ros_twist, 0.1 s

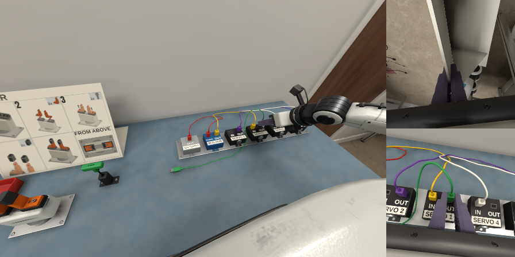R 438 -478 926, 64 -8 -77, -12 -99 0, 15. L 18 616 809, -21 -49 -85, 96 5 -27, 3. Base. Head -20 46. Camera 146 -27 1333, 65 -24 -72, -34 -94 0

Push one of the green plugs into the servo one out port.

right_twist: {linear: {x: -0.004, y: 0.000, z: -0.025}, angular: {x: 0.00, y: 0.00, z: 0.00}}
right_gripper: {position: 0.000}
left_twist: {linear: {x: 0.000, y: 0.000, z: 0.000}, angular: {x: 0.00, y: 0.00, z: 0.00}}
left_gripper: {position: 0.000}
cmd_vel: {linear: {x: 0.000, y: 0.000}, angular: {z: 0.00}}
head: {pan: 0.00, tilt: 0.00}
